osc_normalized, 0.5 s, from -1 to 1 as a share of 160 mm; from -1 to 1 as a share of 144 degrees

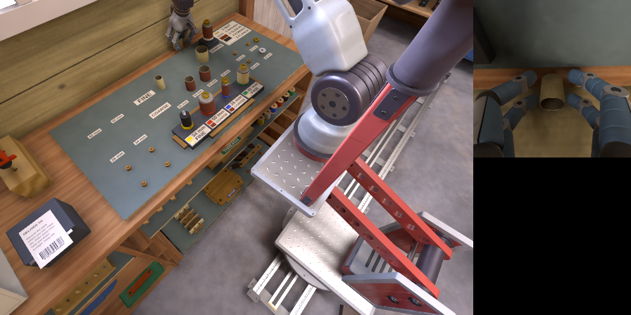R 1008 -88 856, 34 -1 -94, 3 100 0, 39, tips 18 -27 147, 18 28 147, -18 27 147, -18 -27 146. Base. Camera 237 460 1444, 31 -38 -87, -77 -64 1

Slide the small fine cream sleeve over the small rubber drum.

[0.000, 0.000, 0.000, 0.000, 0.000, 0.000, 0.75, 0.000, 0.047, 0.000, 0.000, -0.048, 0.000, 0.000, -0.020, 0.000, 0.000, 0.015, 0.000, 0.000, 0.000, 0.000]
